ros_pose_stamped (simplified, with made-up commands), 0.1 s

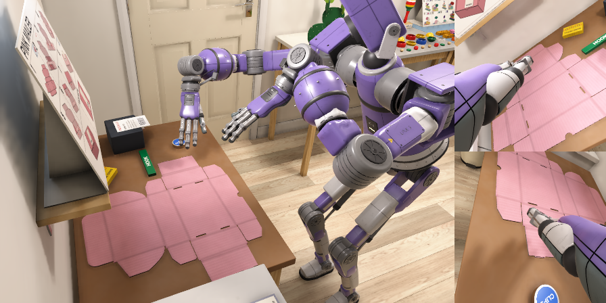R 548 -298 866, -9 -10 -99, 48 87 -13, 28, tips 55 104 75, 26 140 102, 4 153 102, -17 145 97. L 471 1 1016, 0 0 -100, -100 0 0, 30, tips 55 -104 74, 27 -144 97, 5 -153 102, -17 -144 97. Base. Camera 892 691 1538, -35 -73 -59, -91 41 2
right_pose: {position: {x: 0.5476, y: -0.2980, z: 0.8655}, orientation: {x: -0.249, y: -0.966, z: 0.058, w: 0.034}}
right_gripper: {position: 0.0276}
right_thumb: {thumb_x: 0.0553, thumb_y: 0.1039, thumb_z: 0.0747}
right_index: {index_x: 0.0263, index_y: 0.1396, index_z: 0.1018}
right_middle: {middle_x: 0.0042, middle_y: 0.1534, middle_z: 0.1021}
right_ring: {ring_x: -0.0175, ring_y: 0.1447, ring_z: 0.0971}
left_pose: {position: {x: 0.4711, y: 0.0007, z: 1.0157}, orientation: {x: 0.707, y: -0.707, z: 0.001, w: 0.000}}
left_gripper: {position: 0.0297}
left_thumb: {thumb_x: 0.0555, thumb_y: -0.1038, thumb_z: 0.0742}
left_index: {index_x: 0.0270, index_y: -0.1436, index_z: 0.0968}
left_middle: {middle_x: 0.0046, middle_y: -0.1533, middle_z: 0.1020}
left_ring: {ring_x: -0.0175, ring_y: -0.1443, ring_z: 0.0973}
base: {forward: 0.0000, left: 0.0000, turn_left: 0.000}

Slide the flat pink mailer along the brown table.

right_pose: {position: {x: 0.5501, y: -0.2809, z: 0.8763}, orientation: {x: -0.162, y: -0.985, z: 0.061, w: 0.018}}
right_gripper: {position: 0.0282}
right_thumb: {thumb_x: 0.0554, thumb_y: 0.1043, thumb_z: 0.0750}
right_index: {index_x: 0.0272, index_y: 0.1438, index_z: 0.0964}
right_middle: {middle_x: 0.0040, middle_y: 0.1534, middle_z: 0.1020}
left_pose: {position: {x: 0.4711, y: 0.0007, z: 1.0158}, orientation: {x: 0.707, y: -0.707, z: 0.001, w: 0.001}}
left_gripper: {position: 0.0298}
left_thumb: {thumb_x: 0.0555, thumb_y: -0.1037, thumb_z: 0.0742}
left_index: {index_x: 0.0269, index_y: -0.1436, index_z: 0.0968}
left_middle: {middle_x: 0.0048, middle_y: -0.1533, middle_z: 0.1019}
left_ring: {ring_x: -0.0174, ring_y: -0.1444, ring_z: 0.0971}
